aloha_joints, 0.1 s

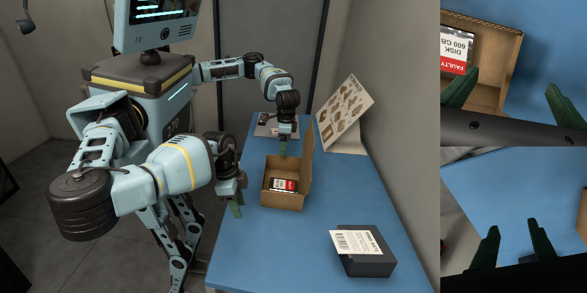R joints 110 66 -104 131 77 -79 67, 380 -285 152, 26 -2 -97, 1 100 -2, 40. L joints 105 26 -104 90 96 -80 64, 485 121 120, 0 1 -100, -3 100 1, 94. Torso joints 513. Base. Camera 472 -775 672, -23 81 -53, 97 25 -4
[1.833, 0.456, -1.812, 1.569, 1.671, -1.390, 1.126, 0.85, 1.928, 1.157, -1.815, 2.295, 1.350, -1.383, 1.164, 0.36, 0.513, 0.000, 0.000, 0.000]

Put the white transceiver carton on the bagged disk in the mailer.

[1.848, 0.623, -1.830, 1.660, 1.657, -1.388, 1.082, 0.85, 1.929, 1.155, -1.814, 2.295, 1.350, -1.384, 1.166, 0.36, 0.513, 0.000, 0.000, 0.000]
